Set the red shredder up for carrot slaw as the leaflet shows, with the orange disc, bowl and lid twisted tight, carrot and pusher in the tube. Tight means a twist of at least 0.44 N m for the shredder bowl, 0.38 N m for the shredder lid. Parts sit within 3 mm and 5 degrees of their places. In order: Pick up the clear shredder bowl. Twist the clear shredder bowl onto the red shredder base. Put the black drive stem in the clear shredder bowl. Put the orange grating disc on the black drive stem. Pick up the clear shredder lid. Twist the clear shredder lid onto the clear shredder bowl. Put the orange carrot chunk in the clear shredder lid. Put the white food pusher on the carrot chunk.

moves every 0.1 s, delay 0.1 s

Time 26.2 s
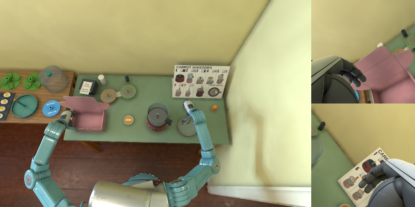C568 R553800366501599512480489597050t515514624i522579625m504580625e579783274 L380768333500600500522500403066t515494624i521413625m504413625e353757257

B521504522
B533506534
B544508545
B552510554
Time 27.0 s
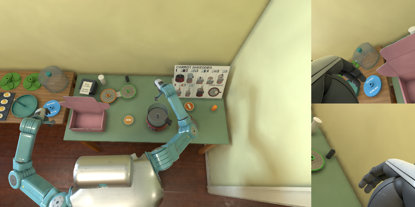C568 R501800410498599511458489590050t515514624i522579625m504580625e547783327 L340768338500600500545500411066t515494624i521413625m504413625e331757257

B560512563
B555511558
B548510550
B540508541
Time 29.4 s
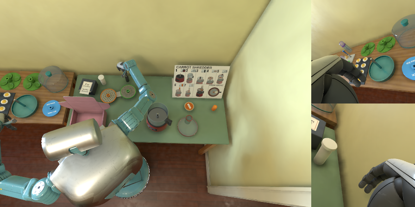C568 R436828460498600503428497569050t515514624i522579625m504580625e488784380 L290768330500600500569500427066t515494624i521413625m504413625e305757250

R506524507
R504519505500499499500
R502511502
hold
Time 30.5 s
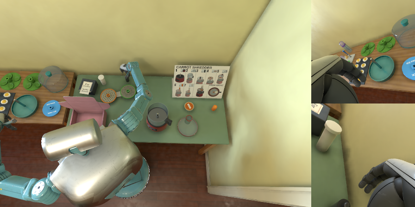C568 R439840463500600501426500568050t515514624i522579625m504580625e482784382 L290768330500600500569500427066t515494624i521413625m504413625e305757250

hold
hold
R498508499499500500500
R497517498
R497523498
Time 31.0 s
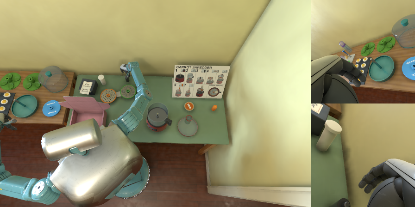C568 R439841463500600500426500568050t515514624i522579625m504580625e481784382 L290768330500600500569500427066t515494624i521413625m504413625e305757250

R498523499
R499521500
R499519500
R500516501
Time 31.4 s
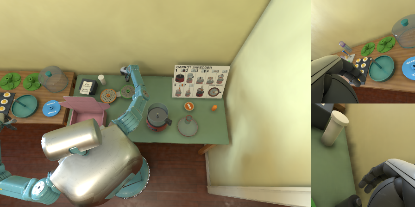C568 R438850463500600500426500568050t515514624i522579625m504580625e477785382 L290768330500600500569500427066t515494624i521413625m504413625e305757250

R500513500
R500508500
hold
hold
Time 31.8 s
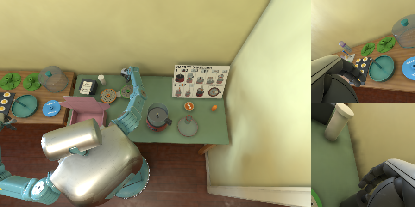C568 R438856463500600500426500568050t515514624i522579625m504580625e473785383 L290768330500600500569500427066t515494624i521413625m504413625e305757250

hold
Rt500506500i500495500m500496500
hold
Ri500495500m500496500
Rt500504500i500496500m500496500
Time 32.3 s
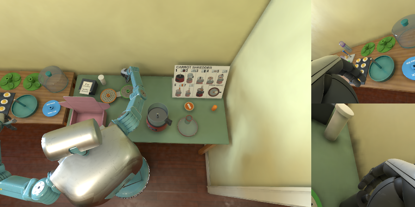C568 R438856463500600500426500568042t516519624i522575625m504576625e473785383 L290768330500600500569500427066t515494624i521413625m504413625e305757250

Ri500496500m500496500
Rt499503500i500496500m500496500
Rt499503500i500496500m500496500
Rt500504500i500496500m500496500
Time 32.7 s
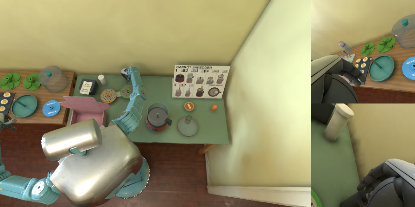C568 R438856463500600500426500568033t515522624i522570625m504571625e473785383 L290768330500600500569500427066t515494624i521413625m504413625e305757250

Rt500504500i500496500m500496500
Rt500504500i500496500m500496500
Rt500499500i500501500m500496500
Rt500502500i499499500m499500500
Rt501509498i499495499m500499499
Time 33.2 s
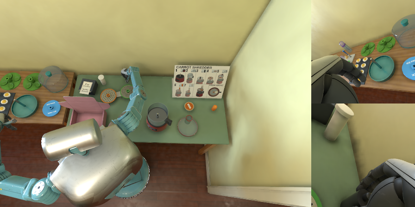C568 R438856463500600500426500568027t515524625i522566625m504567625e473785383 L290768330500600500569500427066t515494624i521413625m504413625e305757250

Rt501513497i499493498m500498499
R501494499t501509498i500495499
R503482497500499500500t500510498i500494498m500497499
R508472491i500493498
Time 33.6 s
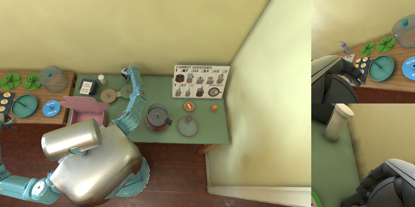C568 R438855463500600500426500568025t515526624i521566625m504567625e474785383 L290768330500600500569500427066t515494624i521413625m504413625e305757250

R513468482500498500500t500511498i500492498m500496499
R519467473499497500500t501512497m500495499
R524467466499497501500t501514497i499491498
R527469462499497501500t502515496i499490497m501495498
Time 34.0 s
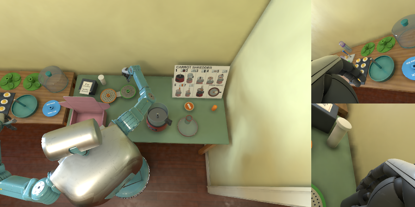C568 R443842456500600500425500566024t515526624i522565625m504567625e490787377 L290768330500600500568500427066t515494624i521413625m504413625e305757250

R528470460500497500500
R528471460500497500500
R528472460499497500500e537491468
R529473460499497500500
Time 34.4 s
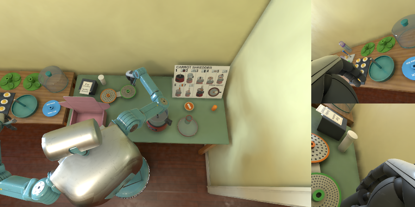C568 R454830440500600500422500563024t515527624i521565625m504567625e511782365 L290768330500600500568500427066t515494624i521413625m504413625e305757250

R529473460499497500500
R530473460499497500500
R530472460499497500500
R530473460499497500500
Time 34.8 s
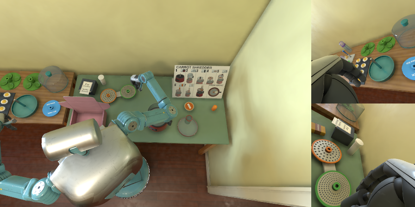C568 R466818423500600500419500559024t515527624i521565625m505567625e522780350 L290768330500600500569500427066t515494624i521413625m504413625e305757250

R529473459499497500500
R530473459499497500500
R530473460500497500500
R530473460500497500500
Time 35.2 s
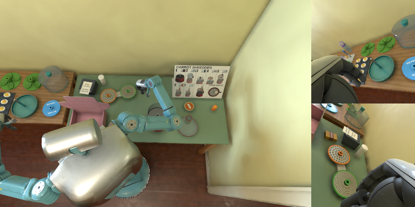C568 R478807406500600500417500555024t515527624i521565625m505567625e528780334 L290768330500600500569500427066t515494624i521413625m504413625e305757250

R529473460499497500500
R530474459499497500500
R530475459499497500500
R530479459499497500500
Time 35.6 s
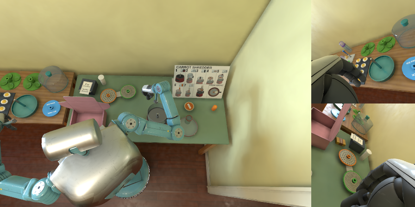C568 R490796389500600500414500552024t515527624i521565625m505567625e529778318 L290768330500600500569500427066t515494624i521413625m504413625e305757250

R529485461499497501500
R525494465500497501500
R520504472
R515512480499498500500
